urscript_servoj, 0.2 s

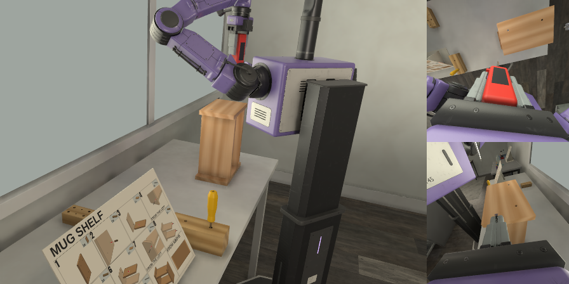R joints 78 26 101 60 101 126 -137, 501 -55 1120, -65 66 -37, 73 69 -4, 3. L joints 137 51 102 123 89 141 47, 247 150 1338, 1 0 -100, 28 -96 0, 46. Torso joints 844. Base. Camera -866 910 1458, 80 -49 -34, -50 -86 7
servoj([1.3583, 0.4553, 1.7704, 1.0386, 1.7560, 2.1983, -2.3913]) # right
rq_move(247) # right
servoj([2.3980, 0.8975, 1.7745, 2.1555, 1.5560, 2.4604, 0.8159]) # left
rq_move(130) # left
set_torso([0.844])
set_base([0.000, 0.000, 0.0000])

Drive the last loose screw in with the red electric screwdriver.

servoj([1.2735, 0.3217, 1.8683, 0.9704, 1.9001, 2.1197, -2.3078]) # right
rq_move(242) # right
servoj([2.3985, 0.8967, 1.7754, 2.1543, 1.5568, 2.4607, 0.8164]) # left
rq_move(157) # left
